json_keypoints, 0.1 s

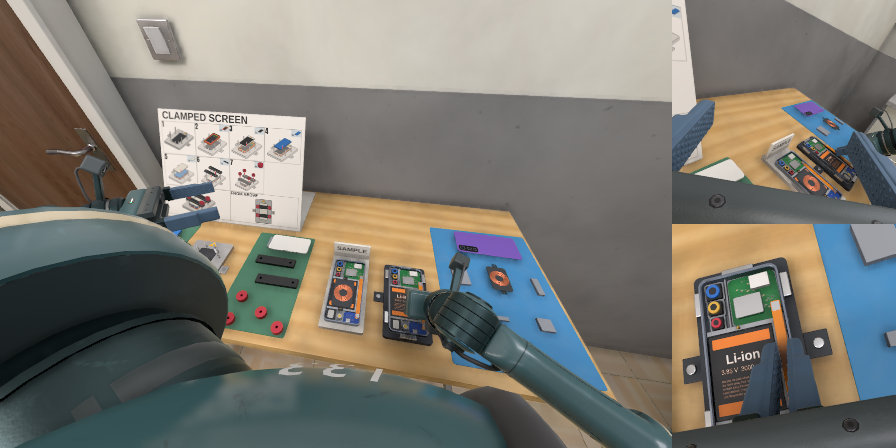R 425 28 38, 55 24 -80, 40 -92 0, 8. L 258 431 250, 87 -49 -7, -48 -86 17, 110. Base. Camera 98 45 513, 61 40 -68, 55 -84 0
{"right": {"points": [358.4, -0.2, 133.7, 419.2, 41.1, 37.8, 430.2, 15.7, 37.8]}, "left": {"points": [154.2, 489.7, 258.0, 227.5, 374.6, 260.6, 289.3, 486.9, 238.8]}, "base": [0.0, 0.0, 0.000]}

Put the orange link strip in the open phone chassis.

{"right": {"points": [358.4, -0.2, 130.7, 418.0, 43.8, 34.8, 431.4, 12.9, 34.8]}, "base": [0.0, -0.1, 0.000]}
